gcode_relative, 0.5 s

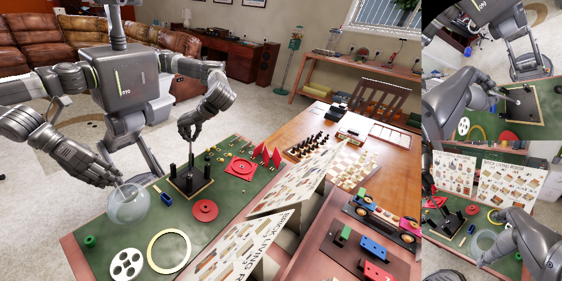R 413 -293 243, -5 54 -84, 100 8 0, 96, tips 15 -12 123, 21 106 124, 4 106 125, -13 107 122, -28 104 102. L 473 -9 245, 0 0 -100, 91 40 1, 3, tips 17 -36 124, 25 -57 126, 6 -51 124, -10 -43 56, -22 -41 51. Base. Camera 918 -409 680, -53 61 -59, 72 69 7

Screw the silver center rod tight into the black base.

T1 G91 G1 X-0.1 Y0.4 Z0.2
T2 G91 G1 X-0.8 Y1.9 Z0.2 A-0.3 B-0.1 C57.8 S14.3
T2 M100 (thumb) -1.7 5.0 0.1
T2 M100 (index) -1.1 -1.9 0.0
T2 M100 (middle) 0.0 -7.6 1.0
T2 M100 (ring) 0.3 2.8 8.0
T2 M100 (little) -0.7 0.7 5.5
